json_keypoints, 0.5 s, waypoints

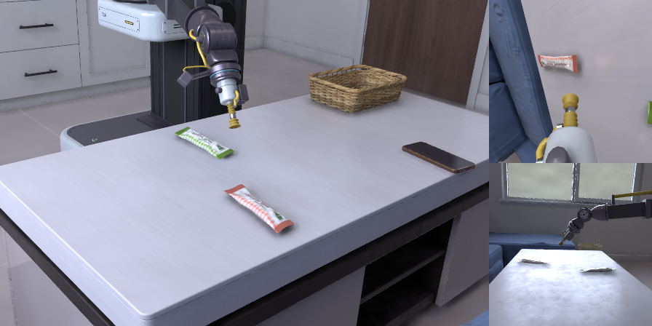R 329 816 119, 20 57 -80, 9 -82 -57, 40. Camera 1067 1657 528, -62 -68 -40, -75 66 5
{"arm": {"points": [305.6, 747.3, 214.9, 326.8, 840.6, 136.5, 331.9, 791.5, 102.4]}}

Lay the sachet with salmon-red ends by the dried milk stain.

{"arm": {"points": [363.9, 907.4, 174.2, 374.5, 970.9, 68.6, 376.9, 913.5, 51.3]}}
